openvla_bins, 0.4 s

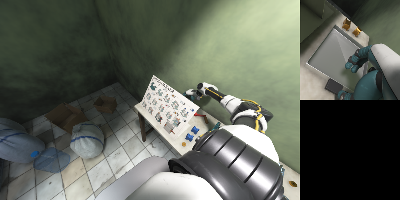R 320 4 874, -4 64 77, -65 -60 47, 44, tips 15 18 124, 24 76 125, 6 76 125, -10 40 66, -22 39 59. Base. Head -34 47. Camera 720, 0 -68 -73

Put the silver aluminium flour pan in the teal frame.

130 137 136 128 126 129 117 128 128 128 128 128 128 128 128 128 128 128 128 128 128 128 128 128 128 128 128
